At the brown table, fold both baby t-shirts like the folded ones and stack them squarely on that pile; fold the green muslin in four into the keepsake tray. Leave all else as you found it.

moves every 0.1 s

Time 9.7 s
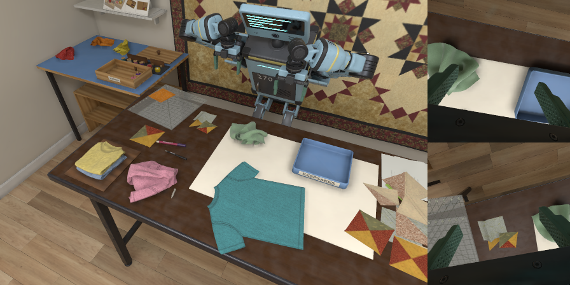C542 R516673568500600500589500455110e466641622 L583675513499600500589501455110e657642519

hold
B501501500
B504504500
B508508500
B512512500
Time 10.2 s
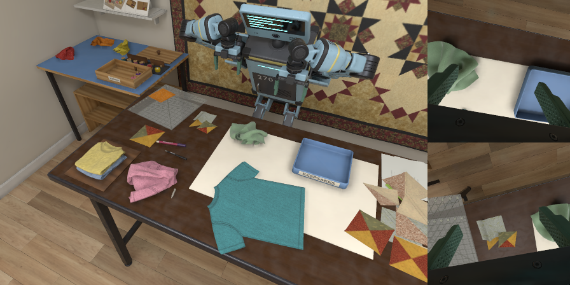C542 R517673566501600500589499455110e467641619 L584674511499600500589501455110e657642517

B515516500
B519519500
B523523500
B525526500
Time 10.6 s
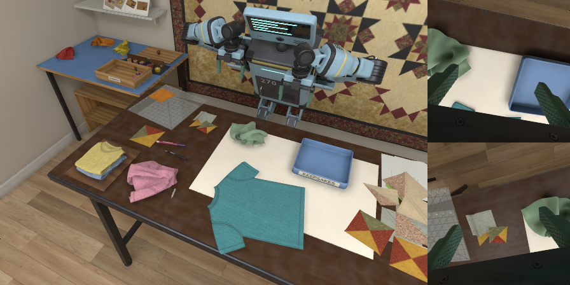C542 R520673555500600500589499455110e470641608 L587674500499600500589501455110e661642506

B528529500
B530531500
B532533500
B534534500
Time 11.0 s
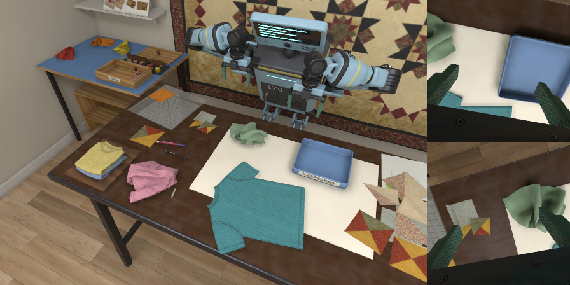C542 R526673537500600500589499455110e477641590 L594675482499600500589501455110e667642488

B536535500
B537537500
B537538500
B537538500
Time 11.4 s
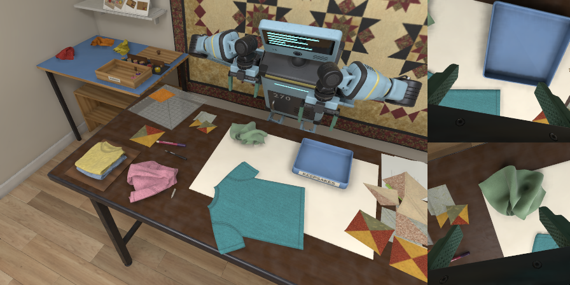C542 R533673515500600500589499455110e484641568 L601675460499600500589501455110e674642466

B536537500
B535536499
B535535499
B534534500
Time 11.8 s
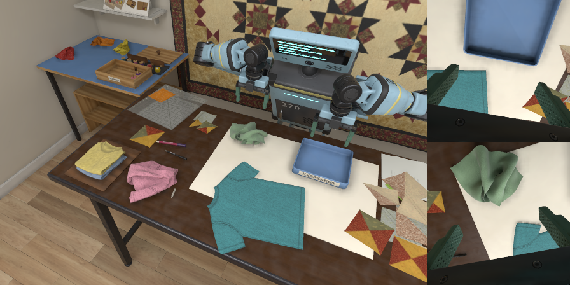C542 R541673493500600500589500454110e491641547 L608675438499600500589501455110e681642445

B531532500
B528529500
B526526500
B524524500
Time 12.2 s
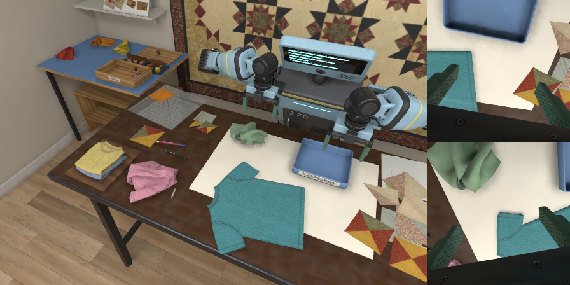C542 R547673476500600500589500454110e497641530 L614675421499600500589501455110e687642427

B521521500
B517517500
B513514500
B509510500
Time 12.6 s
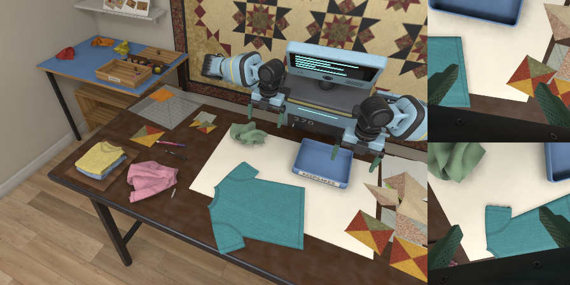C542 R550673465500600500589500454110e500641519 L617675410499600500589501455110e690642416

B506506500
hold
hold
hold
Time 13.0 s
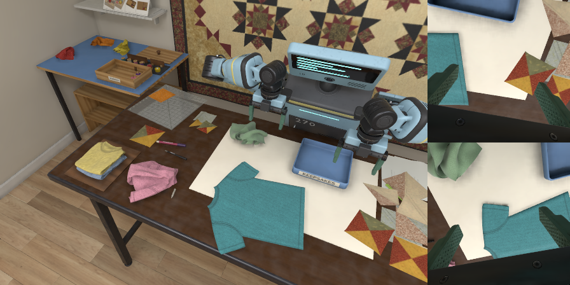C542 R551673463500600500589500454110e501641517 L618675408499600500589501455110e691642414

hold
hold
hold
hold
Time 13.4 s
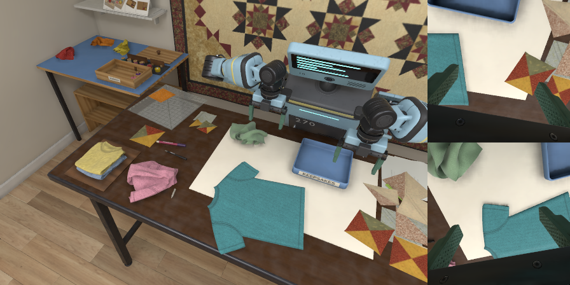C542 R551673463500600500589500454110e501641517 L618675408499600500589501455110e691642414

R500500500500501500496 L499500501500499500496
R499503499500504500500 L497502502500495500500
R497505499500507500495 L495505503500490500495
R496506498500509500500 L493506503500487500500
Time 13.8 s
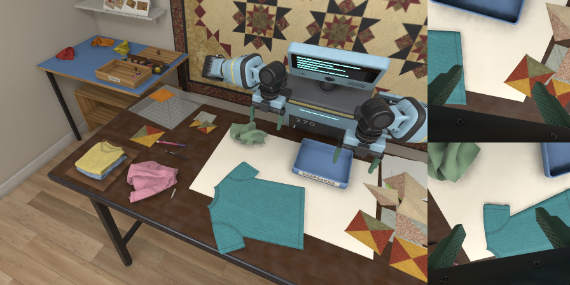C542 R550674463500600500586500449101e501642517 L616676409499600500592501462101e690641414

R495507498500511500495 L492506504500486500495
R495508498500512500500 L491507505500485500500
R495508498500512500494 L490508505500484500494
R495509498500512500500 L490508505500484500500
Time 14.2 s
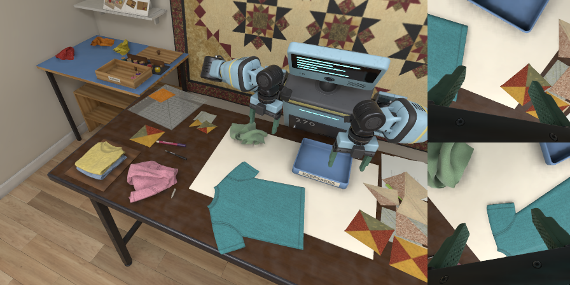C542 R548677462500600500576500435090e500643518 L612679410499600500599500484090e687641414

R496509498500512500494 L491508505500483500494e494496502
R496510497500513500500 L490509505500482500500e493494503
R495510497500514500494 L490509506500482500494
R494510498500514500500e498501504 L490510506500482500500
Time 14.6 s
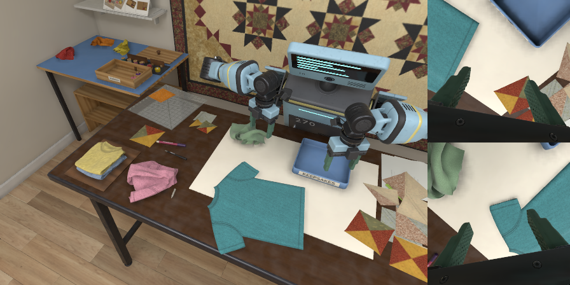C542 R546681460500600500561500421078e499644519 L608683413500600500599500511078e684639415

R494510498500513500494e499500504 L489510506500482500494
R495511497500513500500 L489510506500482500500
R495511497500514500494 L489510505500482501494
R494511498500514500500 L490511505500482501500e492503498
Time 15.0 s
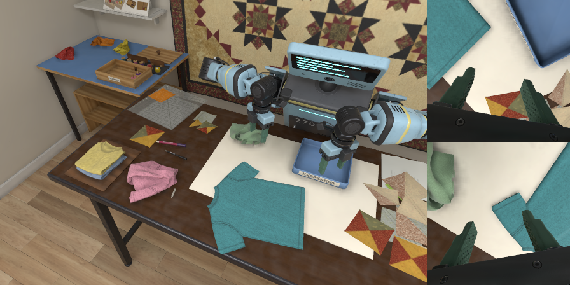C542 R544686459500600500543500410066e498645520 L603687415499600500592501538066e680638415

R495512497499513500494 L490511505500483500494
R495512497500513500500 L490511506500483500500
R495512498500513500495 L490511505500483500494
R495512498500512500500 L491511505500483500500e491504499
